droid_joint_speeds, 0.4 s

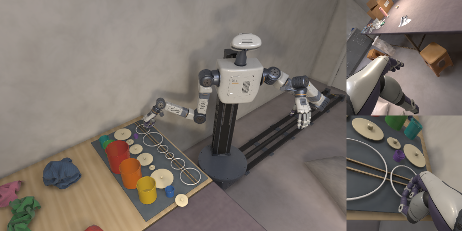R joints -3 1 94 115 15 -80 -16, 76 -643 17, 1 0 -100, 26 -97 0, 0, tips 17 38 107, 19 52 108, 6 44 71, -10 40 63, -21 39 57. L joints 55 53 -23 135 64 -113 53, 440 250 342, 0 0 -100, -100 0 0, 96, tips 15 12 123, 21 -106 124, 4 -106 125, -13 -107 122, -28 -104 102. Torso joints 680. Base. Camera 1499 -494 1253, -78 2 -62, 4 100 -2

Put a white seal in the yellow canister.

[0.05, 0.14, -0.11, 0.21, -0.11, -0.31, 0.14, 1.00, 0.000, 0.000, 0.000, 0.000, 0.000, 0.000, 0.000, 0.000, -0.010, 0.000, 0.000, -0.010, -0.001, -0.002, -0.003, 0.00, 0.00, 0.00, 0.00, 0.00, 0.00, 0.00, 0.00, 0.000, 0.000, 0.000, 0.000, 0.000, 0.000, 0.000, 0.000, 0.000, 0.000, 0.000, 0.000, 0.000, 0.000, 0.000, 0.000, 0.000, 0.000, 0.000]
